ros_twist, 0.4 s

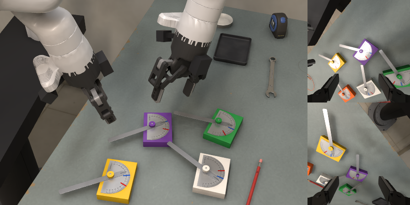R 431 -149 143, 24 17 -96, -58 82 0, 85. L 574 -91 147, -22 -23 -95, 66 68 -32, 85. Camera 649 -711 747, -13 69 -71, 98 19 0

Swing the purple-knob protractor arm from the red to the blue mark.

finished: true
